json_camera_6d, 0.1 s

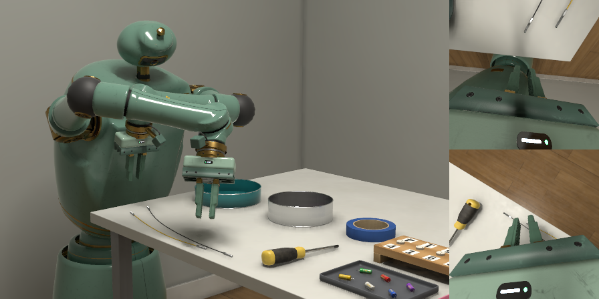R -41 136 1612, -8 95 -31, -99 -5 11, 18. L -240 68 1987, -13 91 40, -85 11 -52, 18. Camera 524, -1 -98 -19
{"right": {"position": [-0.041, 0.136, 1.612], "rotation": [-0.088, -0.319, -0.944, -0.993, -0.047, 0.109], "gripper": 0.018}, "left": {"position": [-0.240, 0.068, 1.987], "rotation": [0.515, 0.402, -0.757, -0.847, 0.105, -0.521], "gripper": 0.018}}

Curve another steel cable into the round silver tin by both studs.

{"right": {"position": [-0.020, 0.158, 1.598], "rotation": [0.260, -0.308, -0.915, -0.956, 0.049, -0.288], "gripper": 0.018}, "left": {"position": [-0.226, 0.088, 1.967], "rotation": [0.388, 0.425, -0.818, -0.916, 0.079, -0.394], "gripper": 0.018}}
